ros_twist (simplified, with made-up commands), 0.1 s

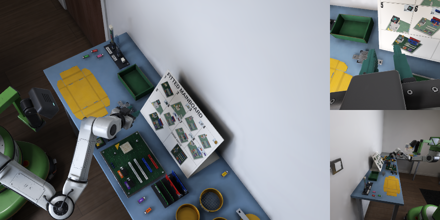R 640 525 1017, -4 80 -60, 100 5 0, 31. Base. Camera 1137 -51 2425, -24 42 -88, 80 59 6

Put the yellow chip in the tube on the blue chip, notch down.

twist: {linear: {x: 0.000, y: 0.000, z: 0.000}, angular: {x: 0.00, y: 0.00, z: 0.00}}
gripper: {position: 0.031}
cmd_vel: {linear: {x: 0.193, y: -0.085}, angular: {z: 0.13}}
